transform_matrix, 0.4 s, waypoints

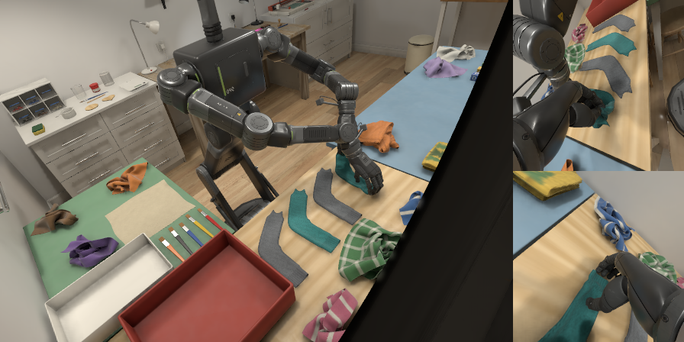R 549 135 816, -5 0 -100, 100 0 -5, 56, tips 15 11 125, 21 82 125, 4 82 125, -12 83 122, -28 85 109. L 398 198 872, 0 0 -100, -57 82 0, 0, tips 14 -55 119, 23 -59 126, 3 -56 126, -12 -49 122, -28 -51 109. Base. Camera 944 -614 1619, -63 44 -64, 67 72 -17
right matrix: 0.000 0.999 -0.048 0.549 1.000 0.000 0.002 0.135 0.002 -0.048 -0.999 0.816; gripper: 0.056; thumb: 0.015 0.011 0.125; index: 0.021 0.082 0.125; middle: 0.004 0.082 0.125; ring: -0.012 0.083 0.122; little: -0.028 0.085 0.109
left matrix: -0.819 -0.574 0.001 0.398 -0.574 0.819 -0.005 0.198 0.002 -0.005 -1.000 0.872; gripper: 0.000; thumb: 0.014 -0.055 0.119; index: 0.023 -0.059 0.126; middle: 0.003 -0.056 0.126; ring: -0.012 -0.049 0.122; little: -0.028 -0.051 0.109
base: 0.000 0.000 0.000

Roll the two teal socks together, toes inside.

right matrix: 0.001 0.998 -0.067 0.543 1.000 -0.001 -0.004 0.133 -0.004 -0.067 -0.998 0.809; gripper: 0.036; thumb: 0.016 0.026 0.123; index: 0.021 0.073 0.124; middle: 0.004 0.077 0.124; ring: -0.012 0.075 0.122; little: -0.028 0.077 0.109
left matrix: -0.819 -0.574 0.000 0.398 -0.574 0.819 -0.005 0.198 0.003 -0.004 -1.000 0.872; thumb: 0.020 -0.077 0.105; index: 0.019 -0.035 0.115; middle: 0.005 -0.044 0.120; little: -0.027 -0.052 0.109
